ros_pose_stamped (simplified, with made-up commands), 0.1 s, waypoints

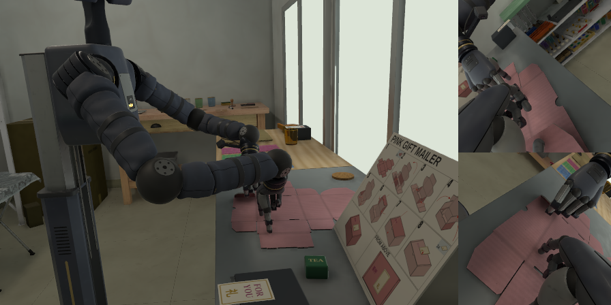R 499 -141 13, 0 -2 -100, -8 100 -2, 68, tips 16 -8 124, 15 106 122, 6 43 74, -10 40 67, -21 39 60. L 461 22 31, -1 -8 -100, 9 99 -8, 28, tips 16 -18 106, 16 -78 107, 6 -43 74, -10 -40 66, -21 -39 60. Base. Camera 380 -1100 442, 3 97 -22, 100 -4 -6
right_pose: {position: {x: 0.4990, y: -0.1414, z: 0.0130}, orientation: {x: -0.038, y: 0.999, z: -0.008, w: 0.000}}
right_gripper: {position: 0.0682}
right_thumb: {thumb_x: 0.0157, thumb_y: -0.0083, thumb_z: 0.1240}
right_index: {index_x: 0.0147, index_y: 0.1065, index_z: 0.1218}
right_middle: {middle_x: 0.0060, middle_y: 0.0433, middle_z: 0.0745}
right_ring: {ring_x: -0.0099, ring_y: 0.0404, ring_z: 0.0665}
right_little: {little_x: -0.0215, little_y: 0.0387, little_z: 0.0598}
left_pose: {position: {x: 0.4611, y: 0.0217, z: 0.0306}, orientation: {x: -0.048, y: -0.998, z: 0.042, w: 0.001}}
left_gripper: {position: 0.0282}
left_thumb: {thumb_x: 0.0160, thumb_y: -0.0175, thumb_z: 0.1064}
left_index: {index_x: 0.0161, index_y: -0.0780, index_z: 0.1072}
left_middle: {middle_x: 0.0061, middle_y: -0.0435, middle_z: 0.0744}
left_ring: {ring_x: -0.0099, ring_y: -0.0402, ring_z: 0.0661}
left_little: {little_x: -0.0214, little_y: -0.0393, little_z: 0.0597}
base: {forward: 0.0000, left: 0.0000, turn_left: 0.000}

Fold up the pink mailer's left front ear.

right_pose: {position: {x: 0.5008, y: -0.1448, z: 0.0039}, orientation: {x: -0.035, y: 0.999, z: -0.001, w: 0.000}}
right_gripper: {position: 0.0685}
right_thumb: {thumb_x: 0.0084, thumb_y: -0.0085, thumb_z: 0.1232}
right_index: {index_x: 0.0147, index_y: 0.1065, index_z: 0.1224}
right_middle: {middle_x: 0.0063, middle_y: 0.0442, middle_z: 0.0747}
right_ring: {ring_x: -0.0103, ring_y: 0.0404, ring_z: 0.0657}
right_little: {little_x: -0.0213, little_y: 0.0388, little_z: 0.0597}
left_pose: {position: {x: 0.4632, y: 0.0283, z: 0.0340}, orientation: {x: -0.047, y: -0.998, z: 0.042, w: 0.002}}
left_gripper: {position: 0.0199}
left_thumb: {thumb_x: 0.0166, thumb_y: -0.0236, thumb_z: 0.1056}
left_index: {index_x: 0.0166, index_y: -0.0716, index_z: 0.1063}
left_middle: {middle_x: 0.0061, middle_y: -0.0435, middle_z: 0.0714}
left_ring: {ring_x: -0.0099, ring_y: -0.0402, ring_z: 0.0631}
left_little: {little_x: -0.0214, little_y: -0.0393, little_z: 0.0577}
base: {forward: -0.0003, left: 0.0000, turn_left: 0.000}
